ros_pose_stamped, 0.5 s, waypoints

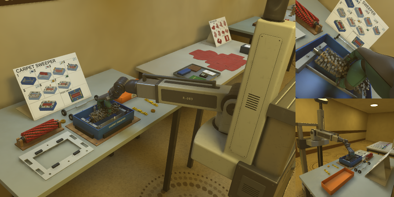R 704 146 71, 0 1 -100, 100 0 0, 51, tips 16 13 122, 21 79 123, 4 79 123, -13 80 120, -28 76 107. Base. Camera -285 1101 912, 52 -71 -48, -78 -62 8
pose: {position: {x: 0.7041, y: 0.1463, z: 0.0715}, orientation: {x: -0.706, y: -0.708, z: -0.004, w: 0.002}}
gripper: {position: 0.0511}
thumb: {thumb_x: 0.0156, thumb_y: 0.0128, thumb_z: 0.1225}
index: {index_x: 0.0205, index_y: 0.0786, index_z: 0.1233}
middle: {middle_x: 0.0037, middle_y: 0.0790, middle_z: 0.1232}
ring: {ring_x: -0.0126, ring_y: 0.0795, ring_z: 0.1198}
little: {little_x: -0.0278, little_y: 0.0762, little_z: 0.1072}
base: {forward: 0.0000, left: 0.0000, turn_left: 0.000}

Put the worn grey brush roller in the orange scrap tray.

pose: {position: {x: 0.7045, y: 0.1460, z: 0.1201}, orientation: {x: -0.707, y: -0.708, z: -0.004, w: 0.002}}
gripper: {position: 0.0361}
thumb: {thumb_x: 0.0163, thumb_y: 0.0349, thumb_z: 0.1179}
index: {index_x: 0.0202, index_y: 0.0645, index_z: 0.1221}
middle: {middle_x: 0.0040, middle_y: 0.0714, middle_z: 0.1218}
ring: {ring_x: -0.0125, ring_y: 0.0774, ring_z: 0.1196}
little: {little_x: -0.0278, little_y: 0.0743, little_z: 0.1073}
base: {forward: 0.0000, left: -0.0002, turn_left: 0.000}
